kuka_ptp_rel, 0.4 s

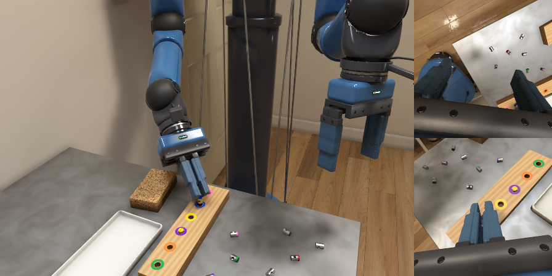R joints -17 -7 88 33 -35 137, 502 -15 56, 60 51 -61, 65 -76 0, 9. L joints 4 7 109 1 -106 -139, 501 241 171, 17 0 -99, 69 -71 12, 94. Torso joints 780. Camera 995 141 464, -84 -23 -49, -25 97 -3

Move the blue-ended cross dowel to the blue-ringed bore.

R: PTP_REL {A1 -0.70, A2 1.06, A3 0.94, A4 -5.83, A5 -4.36, A6 5.81}
R: GRIP(6.0)
